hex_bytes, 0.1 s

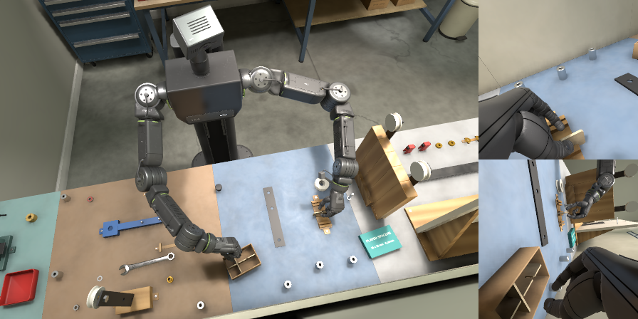R -63 1004 154, 31 80 -52, 90 -8 43, 5, tips 13 27 104, 13 52 105, 5 36 62, -8 34 55, -18 32 50. L 273 1050 330, -42 91 -8, -18 0 98, 7, tips 12 -25 105, 13 -53 105, 5 -37 62, -8 -34 55, -18 -33 50. Base. Camera 1098, -4 88 48, 100 5 0

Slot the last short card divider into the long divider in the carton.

800800800800800800F1180080080080080080080080080080080080080080080080080081F800800800E8E800800800800800800800800800800800800800800800800800800
